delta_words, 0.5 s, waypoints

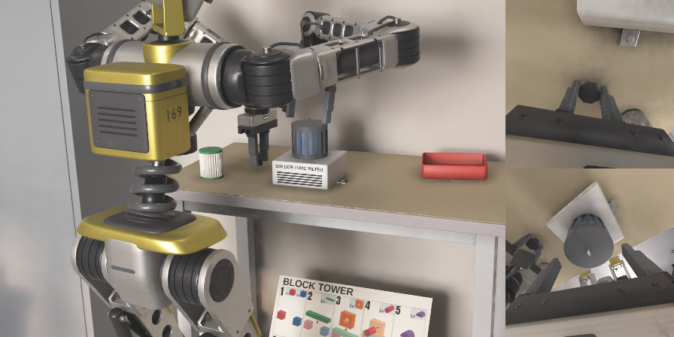R 115 364 1758, -13 98 -12, 68 0 -73, 106. L -4 495 1876, 0 100 0, -56 0 -83, 34. Base. Camera 1373, -1 27 96, 100 4 0

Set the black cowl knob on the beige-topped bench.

R down 39 tipaway 0 L down 11 close 14 B500500500
